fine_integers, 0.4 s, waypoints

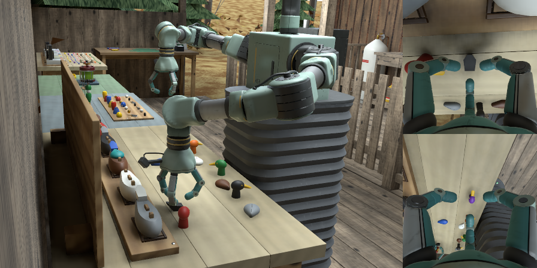R 340 -374 184, 0 1 -100, -95 32 1, 54, tips 0 -34 135, 30 17 136, -30 18 137. L 505 285 27, -1 0 -100, 45 -89 0, 39, tips 0 28 133, 23 -14 132, -24 -14 133. Base. Camera 829 1241 507, -36 -89 -28, -93 36 4
34007,-37361,18437,-18344,25491,124,5368,0,-3440,13525,3021,1739,13620,-3041,1786,13659,50498,28499,2663,30547,7338,-91,3918,0,2816,13273,2345,-1369,13223,-2383,-1364,13287,0,0,0

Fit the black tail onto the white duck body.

34009,-37372,18433,-18342,25487,130,5414,0,-3459,13533,3012,1791,13647,-3072,1795,13669,50559,28539,435,30542,7334,-63,3925,0,2826,13269,2351,-1382,13215,-2389,-1377,13279,5,5,-3
